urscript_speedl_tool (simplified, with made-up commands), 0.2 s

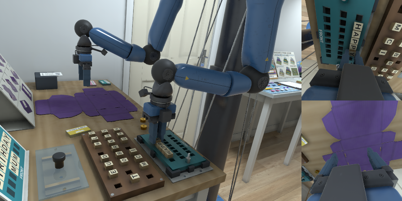R -281 257 936, 0 100 0, -47 0 88, 94. L 51 344 614, 0 100 0, -88 0 -48, 19. Base. Camera 369, 3 33 94, 100 -9 0

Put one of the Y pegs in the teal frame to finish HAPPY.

right: speedl(in_tool([0.000, 0.000, 0.000, 0.00, 0.00, 0.00]), a=5)
right: rq_move(0)
left: speedl(in_tool([0.000, 0.001, 0.029, 0.00, 0.00, 0.00]), a=5)
left: rq_move(163)
set_base([0.000, 0.000, 0.00])
